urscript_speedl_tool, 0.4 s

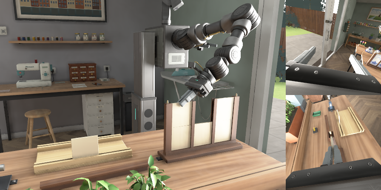R 154 232 891, -72 64 -28, -35 1 94, 7. L 524 22 1798, 71 12 -69, -70 4 -71, 110. Base. Camera 461, 0 22 98, 100 0 0

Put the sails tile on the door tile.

speedl(in_tool([0.000, 0.000, 0.000, 0.00, 0.00, 0.00]), a=5) # right
rq_move(148) # right
speedl(in_tool([0.000, 0.000, 0.000, 0.00, 0.00, 0.00]), a=5) # left
rq_move(0) # left
set_base([0.000, 0.000, 0.000])
